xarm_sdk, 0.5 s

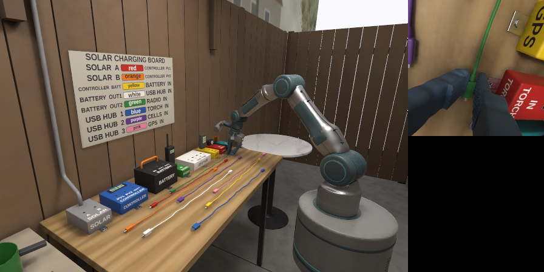R 683 -154 12, 25 -2 -97, 96 17 24, 11. Base. Camera -135 985 513, 65 -71 -27, -74 -67 0
arm.set_servo_cartesian([683.1, -154.5, 12.5, 165.9, 3.3, 99.0])
arm.set_gripper_position(107)
base.move(0.0, 0.0, 0.0)

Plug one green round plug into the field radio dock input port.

arm.set_servo_cartesian([685.2, -154.0, 31.2, 165.7, 3.5, 99.0])
arm.set_gripper_position(0)
